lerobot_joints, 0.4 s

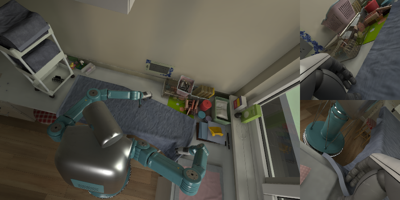R joints 61 127 -82 106 137 -66 -122, 212 -561 784, -3 -20 -98, 13 97 -21, 32, tips 15 23 125, 21 70 126, 4 70 125. L joints 98 -11 -93 63 50 -43 45, 610 -217 782, 15 -16 -97, -69 69 -22, 20, tips 15 -29 124, 21 -64 126, 4 -64 125. Torso joints 133. Camera -25 -189 1928, 48 -4 -88, 19 -97 15
{"right_j1.pos": 61.1, "right_j2.pos": 127.5, "right_j3.pos": -81.6, "right_j4.pos": 105.8, "right_j5.pos": 137.4, "right_j6.pos": -66.0, "right_j7.pos": -121.7, "right_grip.pos": 33, "right_thumb_x.pos": 15.0, "right_thumb_y.pos": 23.3, "right_thumb_z.pos": 124.5, "right_index_x.pos": 20.9, "right_index_y.pos": 70.3, "right_index_z.pos": 125.6, "right_middle_x.pos": 4.0, "right_middle_y.pos": 70.4, "right_middle_z.pos": 125.3, "left_j1.pos": 98.5, "left_j2.pos": -10.8, "left_j3.pos": -93.4, "left_j4.pos": 62.7, "left_j5.pos": 50.1, "left_j6.pos": -42.9, "left_j7.pos": 44.8, "left_grip.pos": 20, "left_thumb_x.pos": 15.0, "left_thumb_y.pos": -29.3, "left_thumb_z.pos": 124.2, "left_index_x.pos": 20.8, "left_index_y.pos": -63.9, "left_index_z.pos": 125.6, "left_middle_x.pos": 4.1, "left_middle_y.pos": -63.8, "left_middle_z.pos": 125.2, "t1.pos": 132.5}

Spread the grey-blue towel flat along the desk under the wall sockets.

{"right_j1.pos": 61.2, "right_j2.pos": 126.9, "right_j3.pos": -82.0, "right_j4.pos": 105.3, "right_j5.pos": 137.3, "right_j6.pos": -65.8, "right_j7.pos": -121.9, "right_grip.pos": 34, "right_thumb_x.pos": 14.9, "right_thumb_y.pos": 23.5, "right_thumb_z.pos": 124.5, "right_index_x.pos": 20.9, "right_index_y.pos": 70.2, "right_index_z.pos": 125.6, "right_middle_x.pos": 4.1, "right_middle_y.pos": 69.9, "right_middle_z.pos": 125.2, "left_j1.pos": 98.1, "left_j2.pos": -11.0, "left_j3.pos": -93.5, "left_j4.pos": 62.1, "left_j5.pos": 49.9, "left_j6.pos": -42.6, "left_j7.pos": 44.6, "left_grip.pos": 21, "left_thumb_x.pos": 15.1, "left_thumb_y.pos": -28.8, "left_thumb_z.pos": 124.3, "left_index_x.pos": 20.8, "left_index_y.pos": -64.1, "left_index_z.pos": 125.7, "left_middle_x.pos": 4.1, "left_middle_y.pos": -63.8, "left_middle_z.pos": 125.0, "t1.pos": 132.4}
